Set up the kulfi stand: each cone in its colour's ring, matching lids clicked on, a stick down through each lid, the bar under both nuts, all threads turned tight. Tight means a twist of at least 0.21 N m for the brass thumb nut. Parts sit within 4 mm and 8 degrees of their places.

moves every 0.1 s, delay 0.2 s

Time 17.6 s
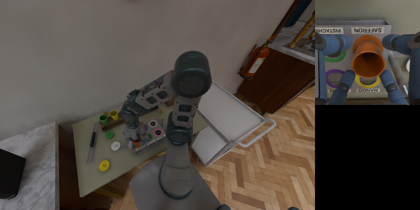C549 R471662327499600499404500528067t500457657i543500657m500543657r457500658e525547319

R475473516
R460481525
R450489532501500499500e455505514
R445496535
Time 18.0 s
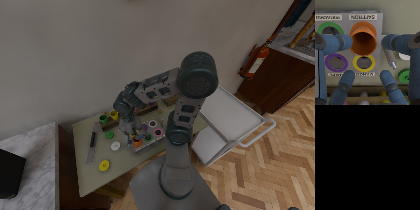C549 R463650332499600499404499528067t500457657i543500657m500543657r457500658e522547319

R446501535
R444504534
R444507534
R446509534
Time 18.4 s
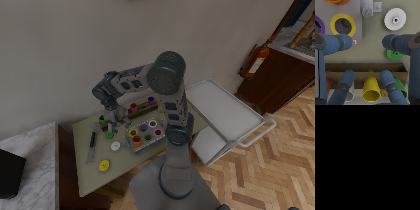C549 R440648346500600499404501528067t500457657i543500657m500543657r457500658e499552327

R449511532
R459512525
R471511518
R485507510
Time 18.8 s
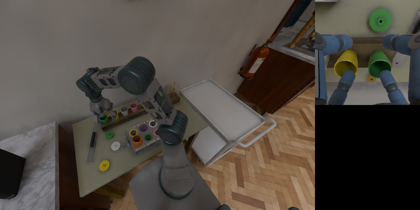C549 R418652360501600499404501528067t500457657i543500657m500543657r457500658e478561335

R495503503
R500500500501501500500
hold
hold
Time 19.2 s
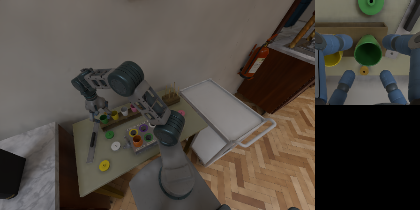C549 R412655364500600499404500528067t500457657i543500657m500543657r457500658e474564336

R499506499t500504500i495500500m500496500r505500500
R499513499
R499516499t500504500i495500500m500496500r505500500
R500515500t500504500i495500500m500496500r505500500
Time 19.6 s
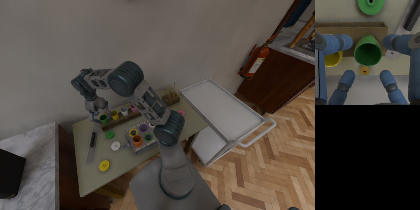C549 R412656363500600500404500529064t500459657i541500657m500542657r459500658e472565336

R501510500t500504500i495500500m500496500r505500500
R501505500t500504500i495500500m500496500r505500500
R500502500t500504500i495500500m500496500r505500500
Rt500504500i495500500m500496500r505500500
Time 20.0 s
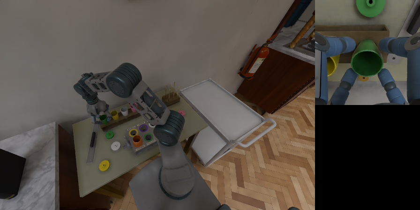C549 R412662363500600500404501529054t500464657i535500657m500537657r464500658e472566337

Rt500504500i495500500m500496500r505500500
Rt500504500i495500500m500496500r505500500
Rt500504500i495500500m500496500r505500500
Rt500504501i500500499m500496501r500500499
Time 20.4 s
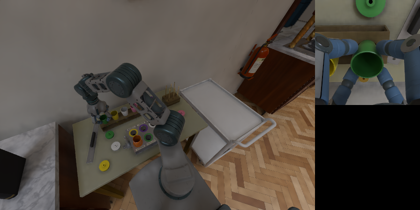C549 R412662363500600500404500529043t500469657i530500658m500531657r470500658e471566337

Rt500499500i500500499m500496500r500500499
Rt500502499i494500498m500497499r507500498
Rt500505497i488500496m500493496r512500496
Rt500507497m500493496r512500496
Rm500493497
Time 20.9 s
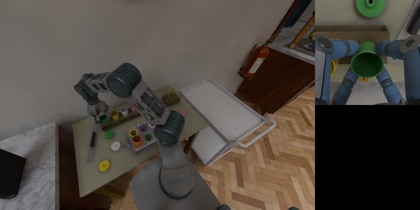C549 R412662363500600500404500529040t500470657i529500657m500529657r471500658e471566337

hold
R500498500
R500487500
R500474500
R501464500
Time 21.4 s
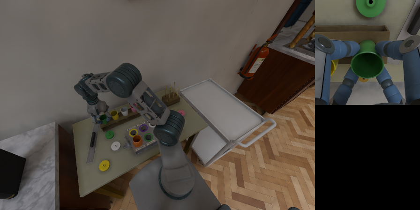C549 R412661363501600500404501529039t500471657i529500657m500529657r471500658e472565337

R504461498
R516464493
R531470488
R546477483500500500500
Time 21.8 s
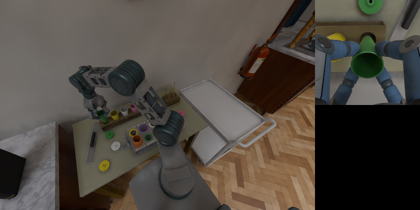C549 R414646363500600500404500529039t500471657i529500657m500529657r471500658e479559334

R554483480
R558488478
R560492477
R560496477
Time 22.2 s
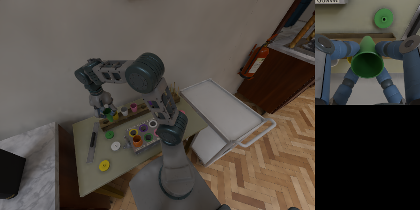C549 R434637355499600501404499529039t500471657i529500657m500529657r471500658e501550327

R560500477
R560503477
R559506477
R557512478
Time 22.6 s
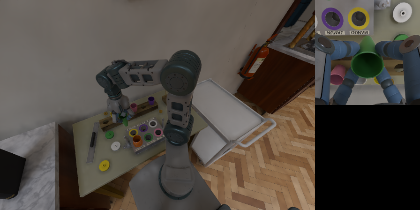C549 R459636345499600501404499529039t500471657i529500657m500529657r471500658e526547318

R552518480e545502487
R537522485e527499492
R523522490e510498496
R509515496
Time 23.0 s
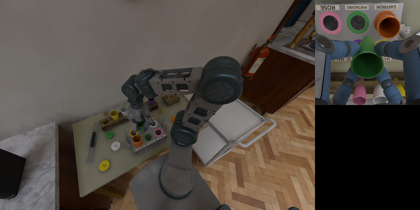C549 R482642337500600501404499529039t500471657i529500657m500529657r471500658e545548313

hold
hold
hold
hold
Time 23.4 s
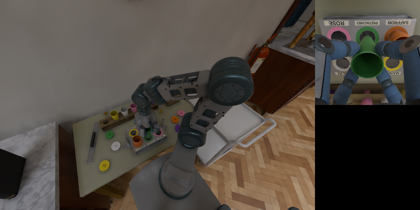C549 R486647335500600500404500529039t500471657i529500657m500529657r471500658e546548312

hold
R500507500
R499515500
R499522501
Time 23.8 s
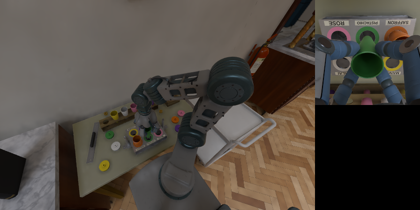C549 R486648335500600500404500529039t500471657i529500657m500529657r471500658e545548313

R500525501
R501523500
R500519500e487502500
R500514500
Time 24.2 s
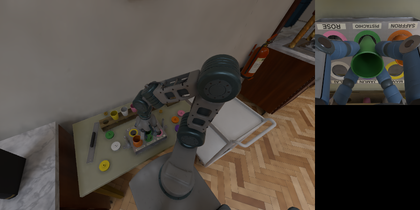C549 R486658335500600500404500529039t500471657i529500657m500529657r471500658e538547315

R502509498
R498504500
hold
hold
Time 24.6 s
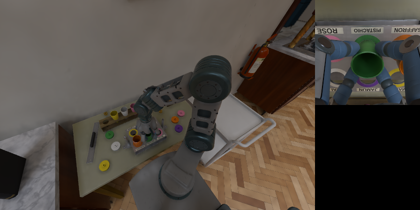C549 R486662335500600500404500529039t500471657i529500657m500529657r471500658e535548315

hold
R500501501t500504499i492499498m500494498r508499498
Rt500501499i497500499m500498499r503500499
R500501500t500499500i501500500m500501500r499500500
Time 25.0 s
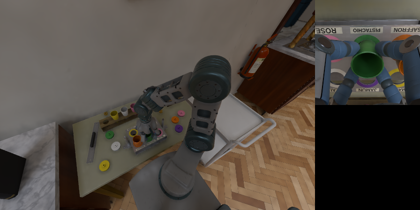C549 R486662335500600500404500529039t500471657i529500657m500529657r471500658e535548315

Rt500497500i503500500m500503500r497500500
Rt500495500i505500500m500505500r495500500
Rt500486500i515500499m500513500r485500499
Rt500489501i512500500r488500500
hold
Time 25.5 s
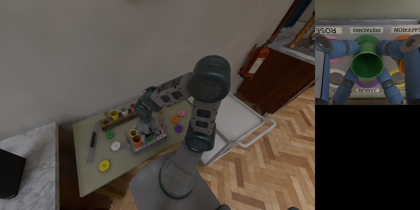C549 R486663335500600500404500529047t500467657i532500658m500533657r467500658e535548315

hold
R500489500m500501501
R500478502
R496475509
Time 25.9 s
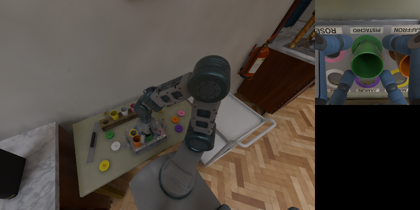C549 R486662335500600500404500529067t500457658i543500658m500543657r457500658e536548315

R490479520
R481485534
R476490544
R474495550
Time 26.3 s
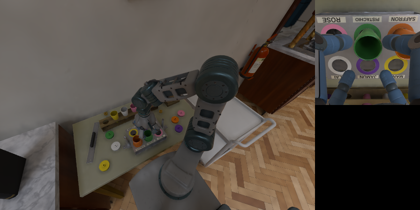C549 R483652341500600500404500529067t500457658i543500658m500543658r457500658e536548316

R473498552e469512527
R473501553
R474504552
R473506550
